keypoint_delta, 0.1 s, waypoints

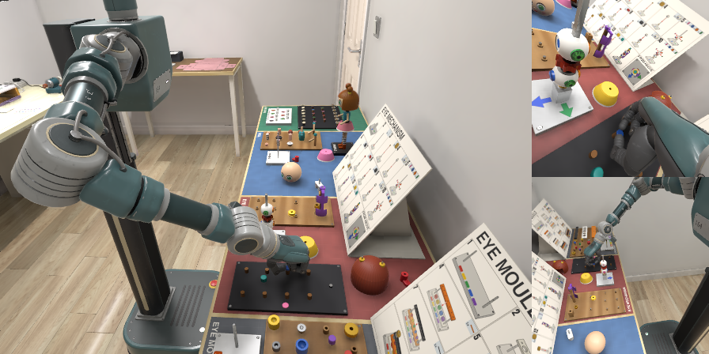R 33 601 558, 2 100 7, 90 -5 43, 2, tips 18 34 106, 18 58 108, 7 44 66, -10 41 59, -21 41 54. Base. Camera 615, -2 52 85, 100 4 0

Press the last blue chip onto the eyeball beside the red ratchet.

R501505501504499500496500497t500502499i500498499m500500500r500500501l500500500 B500500500
